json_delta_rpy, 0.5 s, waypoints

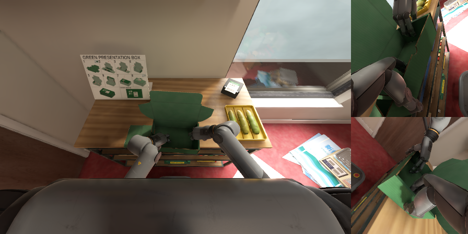R 376 -124 847, 26 0 -97, 8 100 2, 16, tips 17 32 122, 25 65 125, 6 64 124, -13 42 60. L 332 83 823, -2 9 -100, -73 68 7, 96, tips 18 8 122, 29 -106 123, 6 -107 125, -13 -40 67. Base. Head 0 58. Camera 116 0 1491, 53 0 -85, 0 -100 0

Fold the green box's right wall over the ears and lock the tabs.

{"right": {"position": {"x": 1.8, "y": -1.7, "z": -0.9}, "rotation": {"roll": -0.2, "pitch": 0.1, "yaw": 0.0}, "grip": 0.01, "thumb": {"thumb_x": 3.0, "thumb_y": 21.5, "thumb_z": -8.2}, "index": {"index_x": -1.0, "index_y": -15.4, "index_z": -5.2}, "middle": {"middle_x": 0.0, "middle_y": -12.8, "middle_z": -5.5}, "ring": {"ring_x": -0.1, "ring_y": 0.7, "ring_z": -1.7}}, "left": {"position": {"x": -2.7, "y": 3.1, "z": -10.7}, "rotation": {"roll": 1.6, "pitch": 2.5, "yaw": 0.1}, "thumb": {"thumb_x": 0.0, "thumb_y": 0.4, "thumb_z": -0.2}, "index": {"index_x": -0.1, "index_y": 0.0, "index_z": 0.1}, "middle": {"middle_x": 0.0, "middle_y": 2.3, "middle_z": 1.8}, "ring": {"ring_x": 0.2, "ring_y": 0.6, "ring_z": -0.4}}, "head": {"pan": 0.1, "tilt": 0.0}}
